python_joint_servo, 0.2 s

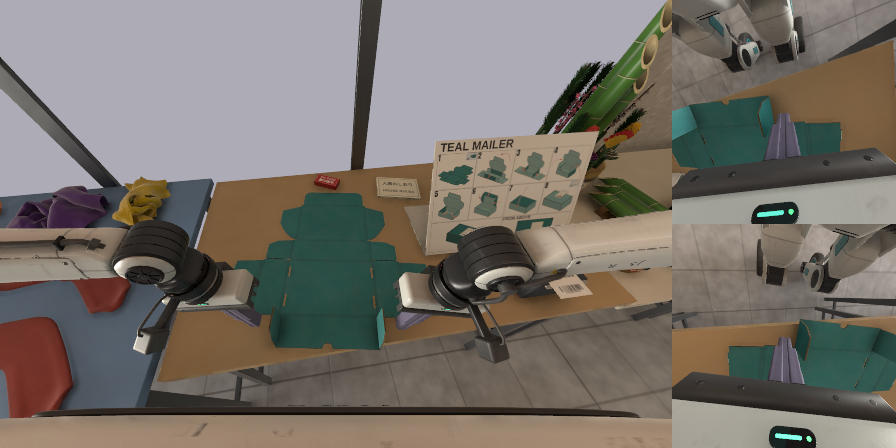R joints 93 51 -115 137 -106 63 -90, 289 -137 60, 1 18 -98, 2 98 18, 0. L joints 88 60 -109 137 76 -66 77, 294 170 59, 0 -19 -98, 2 98 -19, 0. Torso joints 357. Base. Head 0 50. Camera 147 1 542, 64 0 -77, 0 -100 0
right.servo_j([1.616, 0.889, -1.998, 2.399, -1.853, 1.102, -1.572])
right.gripper.move(0.000)
left.servo_j([1.534, 1.048, -1.907, 2.388, 1.327, -1.150, 1.345])
left.gripper.move(0.000)
torso.move(0.357)
base.move(0.000, 0.000, 0.000)
head.move(0.001, 0.873)

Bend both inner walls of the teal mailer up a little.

right.servo_j([1.658, 0.980, -2.018, 2.352, -1.786, 1.168, -1.727])
left.servo_j([1.564, 1.120, -1.908, 2.325, 1.372, -1.220, 1.204])
head.move(0.003, 0.872)
